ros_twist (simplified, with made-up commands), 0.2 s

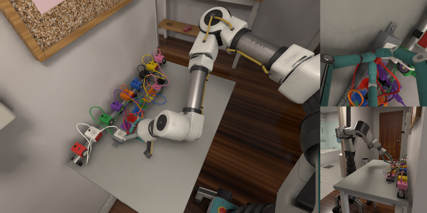R 585 -45 33, 67 -1 -75, 75 -1 67, 4, tips 0 -2 197, 9 4 199, -12 4 199. Base. Camera 277 201 681, 32 -53 -79, -88 -47 -4

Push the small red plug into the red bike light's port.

twist: {linear: {x: 0.009, y: -0.002, z: -0.001}, angular: {x: 0.00, y: 0.00, z: 0.00}}
gripper: {position: 0.000}
thumb: {thumb_x: 0.000, thumb_y: 0.000, thumb_z: 0.000}
index: {index_x: 0.000, index_y: 0.000, index_z: 0.000}
middle: {middle_x: 0.000, middle_y: 0.000, middle_z: 0.000}
cmd_vel: {linear: {x: 0.000, y: 0.000}, angular: {z: 0.00}}
